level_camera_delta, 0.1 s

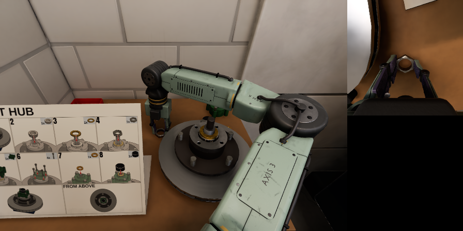R -53 468 458, 0 100 0, -97 0 23, 40. Base. Camera 489, 0 64 76, 100 0 0

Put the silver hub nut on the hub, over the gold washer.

R500468500500500500487 B500500500
